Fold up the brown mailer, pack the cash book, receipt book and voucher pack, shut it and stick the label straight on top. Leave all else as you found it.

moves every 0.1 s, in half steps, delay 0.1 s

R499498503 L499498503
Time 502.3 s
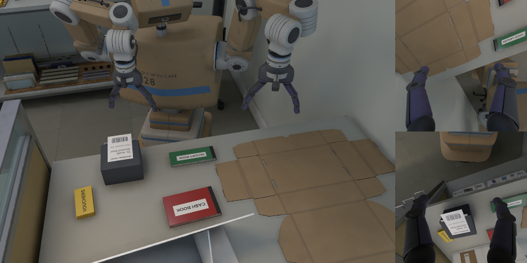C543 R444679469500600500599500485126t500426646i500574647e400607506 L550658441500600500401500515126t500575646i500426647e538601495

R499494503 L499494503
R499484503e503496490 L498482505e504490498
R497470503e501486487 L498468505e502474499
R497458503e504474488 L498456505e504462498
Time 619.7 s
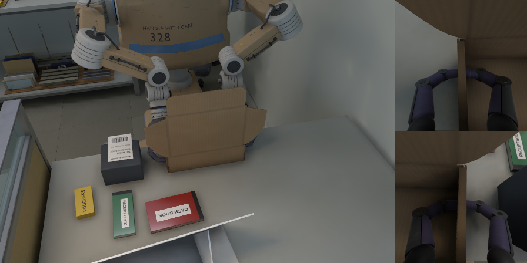C543 R473709434514576436402500479004t500489628i500510629e422623465 L533707446514575435402500479005t500512628i500491628e564619498

hold
hold
R499506503 L499506503
R499496503 L499494503
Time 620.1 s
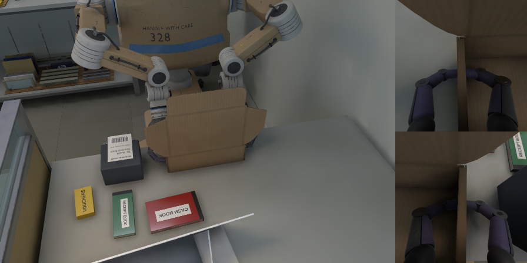C543 R473709434514576436402500479004t500489628i500510629e422623465 L533708446514575435402500479005t500512628i500490628e564620498

R499494503 L499492503
hold
Lt500486490i500523483
L500496504t500489493i500519488
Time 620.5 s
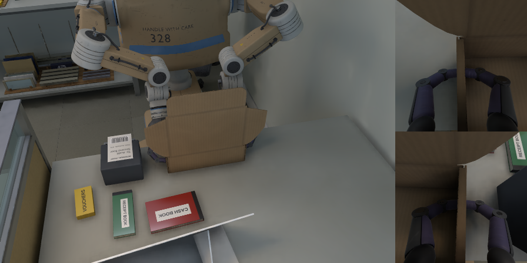C543 R472709434513576436402500479004t500489629i500510630e423622465 L533708446514576436402500479004t500511629i500491630e564619498

R500498504 Lt500493495i500514492
B504508500
B512521501
B519533501
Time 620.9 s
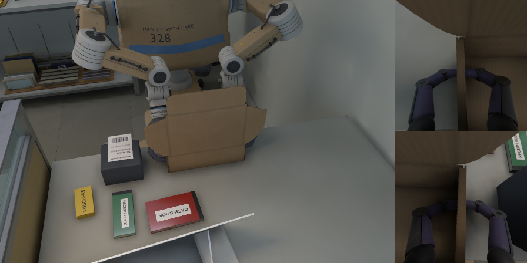C543 R473709434514575436402500479004t500489629i500510630e424622465 L534707446514575436402500479004t500512629i500491630e565619498

B523542501
B524545501
B522540502
B517531501
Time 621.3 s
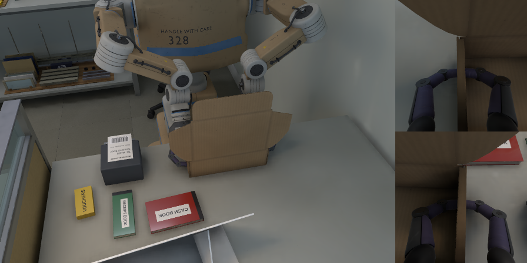C543 R492709428514576436402500479004t500489629i500510630e442623460 L553708441514576436402500479004t500512629i500491630e583619493

B509517501
hold
hold
hold
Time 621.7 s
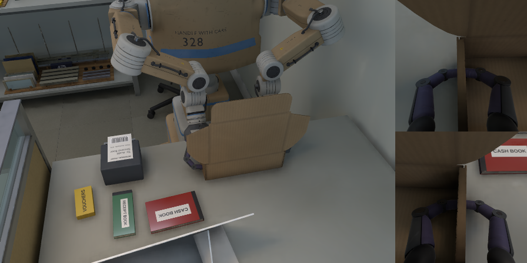C543 R502709426514576436402500479004t500489629i500510630e451622457 L562707439514576436402500479004t500512629i500491630e592619491

hold
hold
hold
hold
